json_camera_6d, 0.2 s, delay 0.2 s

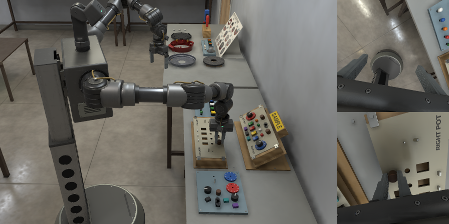R 255 144 1620, -1 84 54, -100 -2 2, 20. L -55 -288 1916, 0 84 54, 71 38 -59, 110. Camera 1069, 0 -84 -54
{"right": {"position": [0.255, 0.144, 1.620], "rotation": [-0.024, 0.544, -0.838, -1.000, -0.018, 0.017], "gripper": 0.020}, "left": {"position": [-0.055, -0.288, 1.916], "rotation": [0.700, -0.387, 0.600, 0.714, 0.383, -0.586], "gripper": 0.110}}

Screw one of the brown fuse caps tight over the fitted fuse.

{"right": {"position": [0.256, 0.145, 1.620], "rotation": [-0.836, 0.297, -0.462, -0.549, -0.457, 0.700], "gripper": 0.012}, "left": {"position": [-0.055, -0.287, 1.916], "rotation": [0.700, -0.387, 0.600, 0.714, 0.384, -0.586], "gripper": 0.110}}
